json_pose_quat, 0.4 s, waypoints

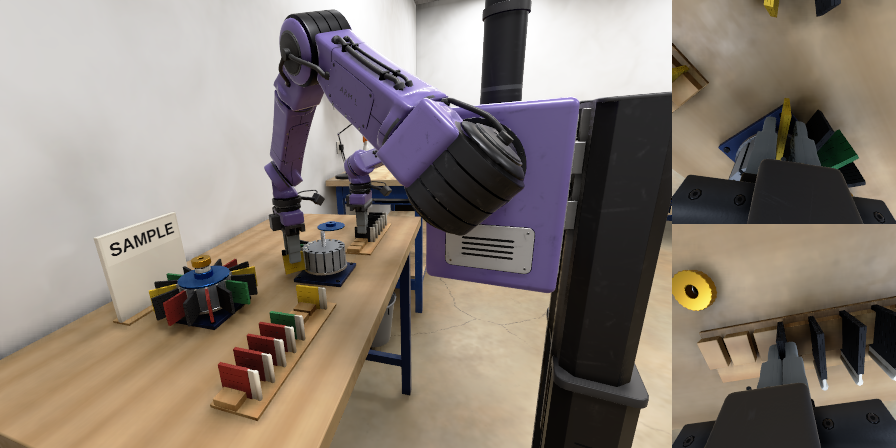R 451 -306 899, 0 0 -100, 14 -99 0, 5. L 499 10 923, 0 0 -100, 80 -61 0, 19. Base. Camera 13 627 1231, 48 -83 -29, -88 -48 -7
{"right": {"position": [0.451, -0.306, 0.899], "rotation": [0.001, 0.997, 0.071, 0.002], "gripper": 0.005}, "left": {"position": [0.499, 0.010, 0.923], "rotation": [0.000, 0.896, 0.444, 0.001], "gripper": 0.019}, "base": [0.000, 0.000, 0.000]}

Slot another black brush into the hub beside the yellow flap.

{"right": {"position": [0.451, -0.306, 0.918], "gripper": 0.000}, "left": {"position": [0.499, 0.010, 0.933], "rotation": [0.001, 0.896, 0.445, 0.002]}}
